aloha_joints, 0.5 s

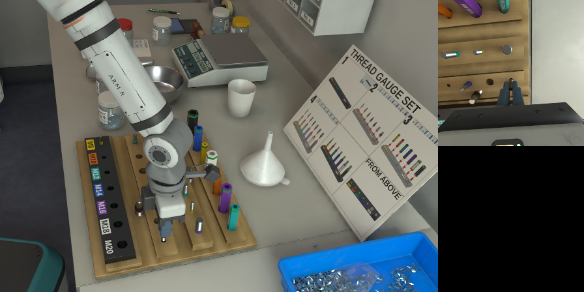R joints 15 51 93 0 36 -37, 622 -150 58, 0 0 -100, 37 -93 0, 6. Torso joints 518. Base. Camera 694 -756 782, 2 77 -63, 99 6 10
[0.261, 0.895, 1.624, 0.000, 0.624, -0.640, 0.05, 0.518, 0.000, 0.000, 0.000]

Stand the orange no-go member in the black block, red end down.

[0.198, 0.753, 1.806, 0.001, 0.586, -0.578, 0.00, 0.518, 0.000, 0.000, 0.000]
